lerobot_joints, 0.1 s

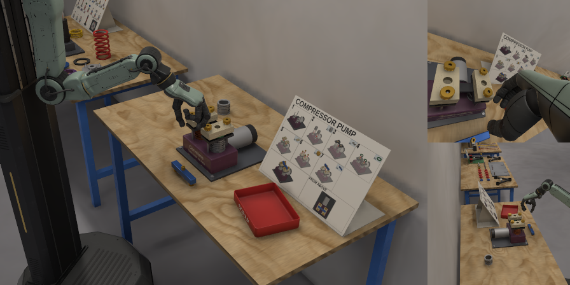R joints -12 -11 126 0 -78 0, 473 104 214, 0 -1 -100, 98 22 0, 38, tips 19 28 149, 31 85 150, 8 85 150, -14 48 80. Torso joints 829. Base. Camera 1029 -1315 1103, -27 80 -54, 95 31 -1
{"j1.pos": -12.2, "j2.pos": -11.4, "j3.pos": 125.9, "j4.pos": -0.1, "j5.pos": -77.5, "j6.pos": -0.4, "grip.pos": 33, "thumb_x.pos": 19.2, "thumb_y.pos": 27.8, "thumb_z.pos": 148.7, "index_x.pos": 30.8, "index_y.pos": 84.7, "index_z.pos": 149.8, "middle_x.pos": 8.0, "middle_y.pos": 84.6, "middle_z.pos": 149.6, "ring_x.pos": -13.7, "ring_y.pos": 48.2, "ring_z.pos": 79.9, "t1.pos": 828.9, "forward.pos": 0.0, "left.pos": 0.0, "turn_left.pos": 0.0}

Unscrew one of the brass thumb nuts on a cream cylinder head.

{"j1.pos": -20.5, "j2.pos": -6.5, "j3.pos": 124.2, "j4.pos": -10.5, "j5.pos": -82.3, "j6.pos": 15.8, "grip.pos": 33, "thumb_x.pos": 19.6, "thumb_y.pos": 28.6, "thumb_z.pos": 148.5, "index_x.pos": 30.8, "index_y.pos": 84.7, "index_z.pos": 149.8, "middle_x.pos": 8.0, "middle_y.pos": 84.8, "middle_z.pos": 149.7, "ring_x.pos": -13.7, "ring_y.pos": 48.2, "ring_z.pos": 80.2, "t1.pos": 828.9, "forward.pos": 0.2, "left.pos": 0.0, "turn_left.pos": 0.0}
